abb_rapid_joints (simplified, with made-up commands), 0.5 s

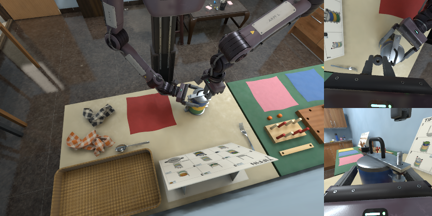R joints -6 13 -50 63 -9 41 -3, 330 105 121, 52 85 0, 85 -52 0, 110. L joints 79 31 -105 105 -72 -14 78, 395 97 238, 0 0 -100, -100 -9 0, 23. Torso joints 944. Base. Camera 762 -223 844, -49 13 -86, 24 97 1
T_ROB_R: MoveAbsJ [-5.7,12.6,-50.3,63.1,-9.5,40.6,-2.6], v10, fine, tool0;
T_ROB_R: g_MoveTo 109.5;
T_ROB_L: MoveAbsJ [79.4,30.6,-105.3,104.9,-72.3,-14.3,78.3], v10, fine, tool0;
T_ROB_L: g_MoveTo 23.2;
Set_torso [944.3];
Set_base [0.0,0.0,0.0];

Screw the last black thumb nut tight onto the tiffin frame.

T_ROB_R: MoveAbsJ [-5.6,12.5,-50.3,63.0,-9.5,40.6,-2.6], v10, fine, tool0;
T_ROB_L: MoveAbsJ [79.8,27.2,-106.9,107.3,-72.1,-15.1,102.7], v80, fine, tool0;
T_ROB_L: g_MoveTo 0.0;
